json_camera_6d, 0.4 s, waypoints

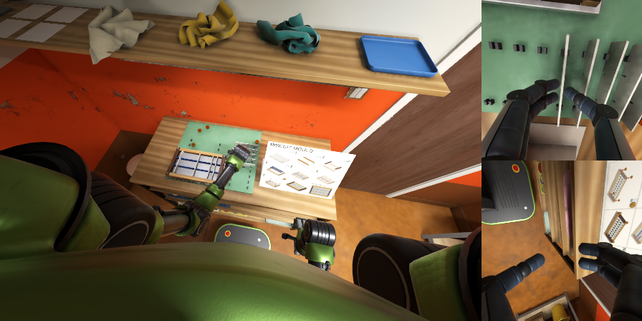R 247 317 717, 7 10 99, 17 -98 8, 45, tips 0 -32 130, 12 31 130, -12 30 130. L 12 12 991, 0 46 89, 18 -87 45, 7, tips 0 13 145, 12 -12 147, -12 -12 146. Base. Camera 1754, 0 -46 -89
{"right": {"position": [0.247, 0.317, 0.717], "rotation": [-0.983, -0.163, 0.086, 0.170, -0.982, 0.083], "gripper": 0.045, "thumb": [0.000, -0.032, 0.130], "index": [0.012, 0.031, 0.130], "middle": [-0.012, 0.030, 0.130]}, "left": {"position": [0.012, 0.012, 0.991], "rotation": [-0.983, -0.163, 0.084, 0.183, -0.873, 0.452], "gripper": 0.007, "thumb": [0.000, 0.013, 0.145], "index": [0.012, -0.012, 0.147], "middle": [-0.012, -0.012, 0.146]}, "base": [0.000, 0.000, 0.000]}

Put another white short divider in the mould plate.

{"right": {"position": [0.247, 0.317, 0.717], "rotation": [-0.983, -0.163, 0.086, 0.170, -0.982, 0.083], "gripper": 0.045, "thumb": [0.000, -0.032, 0.129], "index": [0.012, 0.030, 0.130], "middle": [-0.012, 0.030, 0.130]}, "left": {"position": [0.012, 0.013, 0.993], "rotation": [-0.983, -0.163, 0.084, 0.183, -0.873, 0.452], "gripper": 0.000, "thumb": [0.000, 0.008, 0.145], "index": [0.012, -0.007, 0.147], "middle": [-0.012, -0.008, 0.146]}, "base": [0.000, 0.000, 0.000]}
